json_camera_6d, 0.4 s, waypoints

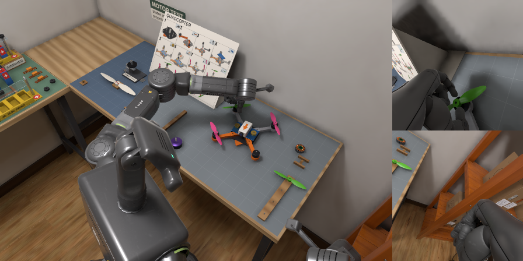R 324 332 727, 0 65 76, 85 -40 34, 0, tips 21 44 80, 18 48 125, 6 43 74, -10 40 66, -22 39 60. L 173 -100 1265, 0 65 76, 21 74 -64, 11, tips 18 -28 107, 18 -65 108, 6 -43 69, -10 -41 60, -21 -40 55. Base. Camera 935, 0 -65 -76
{"right": {"position": [0.324, 0.332, 0.727], "rotation": [-0.522, -0.645, 0.559, 0.853, -0.397, 0.339], "gripper": 0.000, "thumb": [0.021, 0.044, 0.080], "index": [0.018, 0.048, 0.125], "middle": [0.006, 0.043, 0.074], "ring": [-0.010, 0.040, 0.066], "little": [-0.022, 0.039, 0.060]}, "left": {"position": [0.173, -0.100, 1.265], "rotation": [0.978, -0.155, 0.139, 0.208, 0.741, -0.638], "gripper": 0.011, "thumb": [0.018, -0.028, 0.107], "index": [0.018, -0.065, 0.108], "middle": [0.006, -0.043, 0.069], "ring": [-0.010, -0.041, 0.060], "little": [-0.021, -0.040, 0.055]}, "base": [0.000, 0.000, 0.000]}

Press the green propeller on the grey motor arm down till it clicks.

{"right": {"position": [0.324, 0.332, 0.727], "rotation": [-0.522, -0.645, 0.558, 0.853, -0.397, 0.339], "gripper": 0.000, "thumb": [0.021, 0.045, 0.080], "index": [0.018, 0.047, 0.124], "middle": [0.006, 0.044, 0.074], "ring": [-0.010, 0.040, 0.067], "little": [-0.022, 0.038, 0.060]}, "left": {"position": [0.171, -0.111, 1.259], "rotation": [0.978, -0.155, 0.139, 0.209, 0.741, -0.638], "gripper": 0.010, "thumb": [0.018, -0.029, 0.107], "index": [0.018, -0.065, 0.108], "middle": [0.006, -0.043, 0.074], "ring": [-0.010, -0.040, 0.065], "little": [-0.021, -0.039, 0.058]}, "base": [0.000, 0.000, 0.000]}
